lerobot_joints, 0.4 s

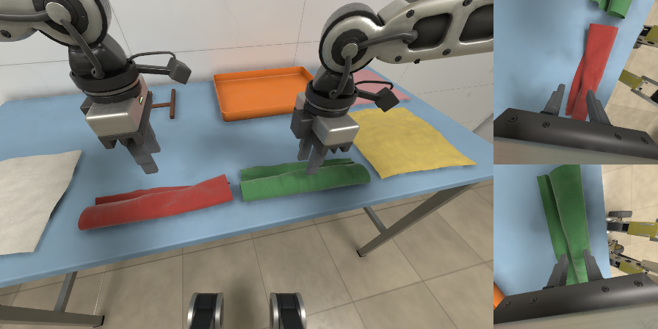R joints 119 36 -114 116 -70 76 -30, 371 -121 65, -2 -1 -100, -98 -22 2, 29. L joints 124 48 -112 122 -68 82 -9, 351 169 101, -1 0 -100, -98 -22 1, 41. Torso joints 254. Base. Head 0 49. Camera 118 0 344, 66 0 -75, 0 -100 0
{"right_j1.pos": 118.9, "right_j2.pos": 35.6, "right_j3.pos": -113.9, "right_j4.pos": 115.9, "right_j5.pos": -70.2, "right_j6.pos": 75.8, "right_j7.pos": -30.0, "right_grip.pos": 27, "left_j1.pos": 123.9, "left_j2.pos": 47.6, "left_j3.pos": -111.6, "left_j4.pos": 122.2, "left_j5.pos": -68.4, "left_j6.pos": 82.4, "left_j7.pos": -8.7, "left_grip.pos": 37, "t1.pos": 253.7, "forward.pos": 0.0, "left.pos": 0.0, "turn_left.pos": 0.0, "pan.pos": 0.0, "tilt.pos": 48.7}

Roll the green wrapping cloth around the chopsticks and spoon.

{"right_j1.pos": 119.0, "right_j2.pos": 38.4, "right_j3.pos": -115.9, "right_j4.pos": 124.3, "right_j5.pos": -78.0, "right_j6.pos": 71.1, "right_j7.pos": -23.1, "right_grip.pos": 21, "left_j1.pos": 123.9, "left_j2.pos": 47.6, "left_j3.pos": -111.6, "left_j4.pos": 122.2, "left_j5.pos": -68.4, "left_j6.pos": 82.4, "left_j7.pos": -8.7, "left_grip.pos": 37, "t1.pos": 253.6, "forward.pos": 0.0, "left.pos": 0.0, "turn_left.pos": 0.0, "pan.pos": -0.1, "tilt.pos": 48.7}
